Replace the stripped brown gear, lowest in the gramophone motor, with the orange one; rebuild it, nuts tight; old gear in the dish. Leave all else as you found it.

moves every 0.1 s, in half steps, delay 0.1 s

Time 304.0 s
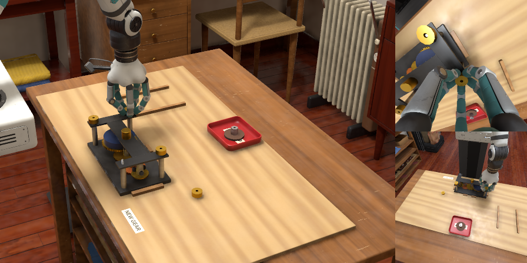C532 R454717630500600499587500550019t500484647i517495646m511515646r490515646l483495646e419570586

R499498498500608500500
R501498498500606500500
R501498498500606500500
R501498498500606500500
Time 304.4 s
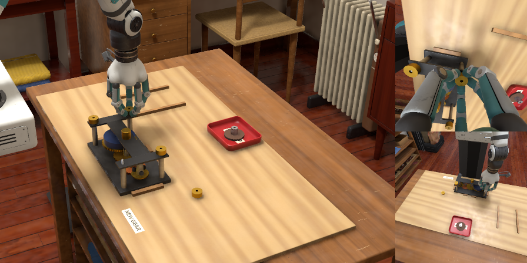C532 R454717630500600500596500473019t500484647i517495646m511515646r490515646l483495646e419570586

R501498498501606498500
R501498498501608498500
R501498498500608500500
R501498498500606500500
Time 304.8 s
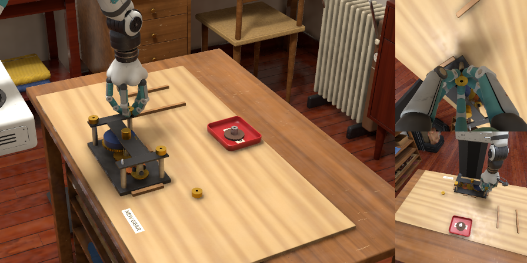C532 R454717630500600500539500408019t500484647i517495646m511515646r489515646l483495646e419570586

R501500498500606500500t501520488i472507481m480477479r518477480l526508482
R501500498500596500500t500509495i486503492m490489492r509489492l512504493
R501498498500580500500t500499500i499500500m500499500r500499500l500500501
R499500498500550500500i501500500m500501500r500501500l499500500
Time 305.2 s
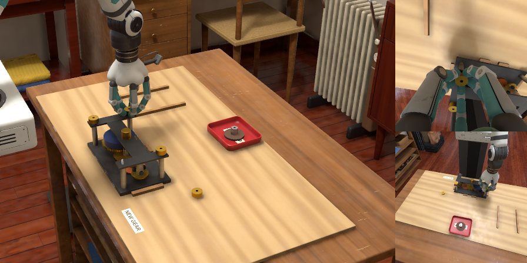C532 R454717630500600500467500405020t500484647i517495646m511515647r489515646l482495646e419570586

R499500498500520500500t500499500
Ri500500499m500501499r500500499l500500499
Rt500499499i501500499m500501499r499501499l499499499
Rt500494499i505498499m502504499r497504499l495498499
Rt500491499i506497500m503506500r495505500l493497500
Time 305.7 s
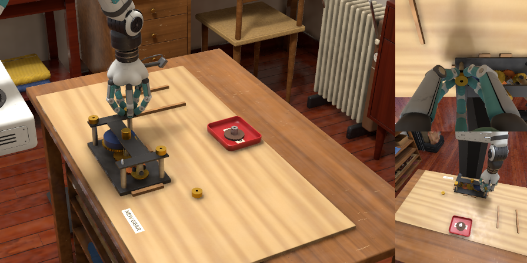C532 R454717630500600500453500412024t500482647i519495647m513517647r488517647l481494646e419570586

Rt500494500i505498500m503504500r497504500l495498501
R499498498500490500500i502499501m501501501r499501501l498499501
R499498496500464500500l501500500
R499498496500436500500t500501500i499500500l501500500
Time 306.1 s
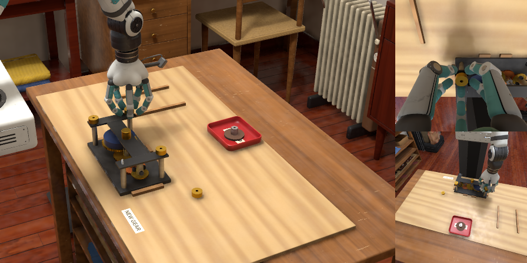C532 R454718630500600500456500410037t500474646i525492646m515522646r485522646l475492646e419570586

R499498498502412501500i499500500
R499498498502400501500
R501496496500394500500r500499500
R501496496500394500500
